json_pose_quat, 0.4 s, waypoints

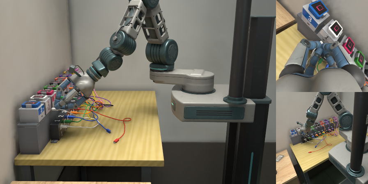R 614 223 136, 74 21 -64, 17 -98 -12, 9, tips 0 -17 158, 7 0 157, 0 11 158, -8 0 156. Base. Camera 267 1257 479, 5 -96 -27, -100 -5 0
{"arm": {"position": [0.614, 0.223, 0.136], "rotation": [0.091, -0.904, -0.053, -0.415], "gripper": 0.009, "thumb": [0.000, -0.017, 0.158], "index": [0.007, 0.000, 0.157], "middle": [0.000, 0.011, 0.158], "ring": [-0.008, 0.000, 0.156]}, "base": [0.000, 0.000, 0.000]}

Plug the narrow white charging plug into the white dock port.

{"arm": {"position": [0.618, 0.221, 0.136], "rotation": [0.109, -0.908, -0.082, -0.396], "gripper": 0.000, "thumb": [0.000, -0.005, 0.152], "index": [-0.007, 0.000, 0.147], "middle": [0.000, -0.006, 0.147], "ring": [0.006, 0.000, 0.148]}}
